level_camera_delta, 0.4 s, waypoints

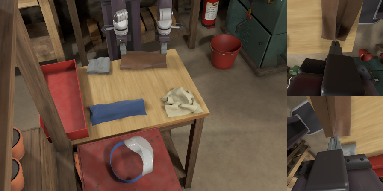R -134 996 1234, 0 100 0, 3 0 -100, 2. L 79 997 1234, 0 100 0, -3 0 100, 2. Base. Camera 1874, -2 74 68, 100 3 0

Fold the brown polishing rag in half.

R500542516500500500499 L500542516500497500498 B500500500
